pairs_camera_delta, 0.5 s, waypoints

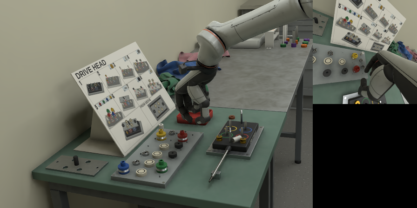R 123 61 1317, 19 95 23, -52 -10 85, 11, tips 25 43 155, 25 90 157, 9 61 105, -14 56 92, -30 56 84. Base. Camera 599, -9 -93 -35

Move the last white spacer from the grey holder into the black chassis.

position x=-107 y=-2 z=+85 rotation rx=+6.6 ry=-5.0 rz=+3.9 grip=+1 thumb thumb_x=+0 thumb_y=+0 thumb_z=+0 index index_x=+0 index_y=+0 index_z=+0 middle middle_x=+0 middle_y=+0 middle_z=+0 ring ring_x=+0 ring_y=+1 ring_z=+1 little little_x=+0 little_y=+0 little_z=+0 | base forward=+0 left=+0 turn_left=+0.0
